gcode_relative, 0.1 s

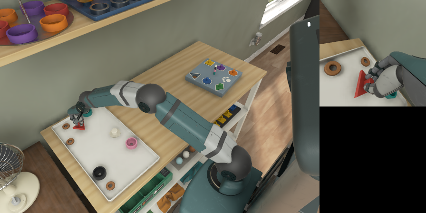R 787 150 58, 0 2 -100, 99 16 0, 8, tips 15 34 124, 24 57 126, 7 59 125. Base. Camera 16 422 898, 45 -53 -72, -78 -63 -2

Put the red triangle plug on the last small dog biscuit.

G91 G1 X-2.9 Y-8.9 Z7.0 A0.0 B0.0 C-0.9 S0.0
